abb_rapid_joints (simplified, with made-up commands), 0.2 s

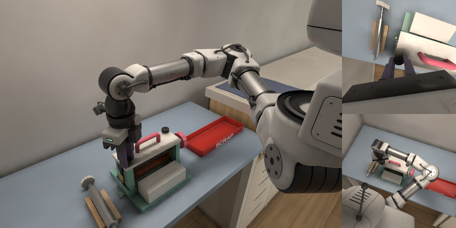R joints 40 101 -83 124 -77 89 57, 596 159 152, -1 0 -100, 47 -88 -1, 24. Torso joints 658. Base. Camera 182 360 555, 65 -57 -50, -66 -75 0
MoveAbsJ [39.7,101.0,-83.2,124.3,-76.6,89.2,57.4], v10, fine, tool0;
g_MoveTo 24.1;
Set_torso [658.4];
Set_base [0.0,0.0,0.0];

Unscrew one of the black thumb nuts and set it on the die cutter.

MoveAbsJ [39.6,98.6,-81.9,124.7,-78.2,91.2,28.5], v50, fine, tool0;
g_MoveTo 0.4;
Set_base [-0.2,0.0,0.0];
